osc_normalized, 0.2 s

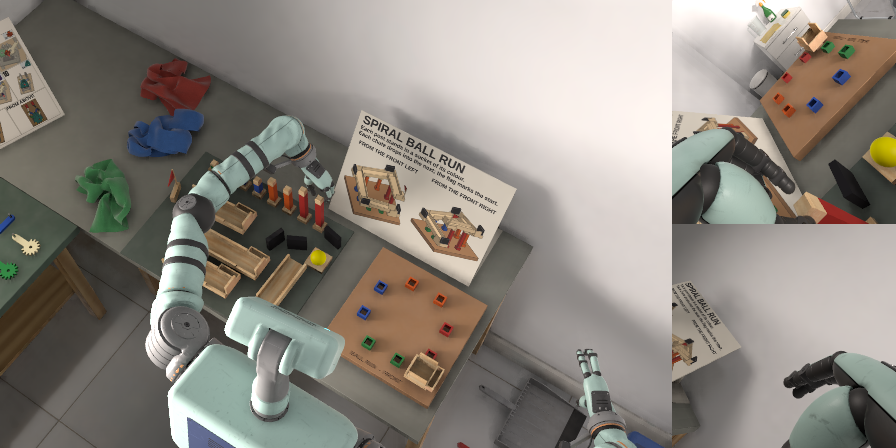R 457 -462 1043, 49 29 -82, 71 41 57, 81, tips 13 -10 103, 18 89 104, 3 90 105. L 622 245 881, 0 0 -100, 0 100 0, 13, tips 13 -21 104, 13 -57 106, 5 -37 62. Base. Camera -203 -299 2501, 42 25 -87, 53 -85 1

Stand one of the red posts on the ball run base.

[0.000, 0.000, 0.000, 0.000, 0.000, 0.000, -1.00, 0.000, 0.000, 0.000, 0.000, 0.000, 0.000, 0.000, 0.000, 0.000, -0.005, 0.000, -0.058, 0.000, 0.001, -0.006, 0.81, 0.001, -0.013, 0.000, 0.000, 0.027, -0.002, 0.000, 0.000, 0.000, 0.000, 0.000, 0.000]
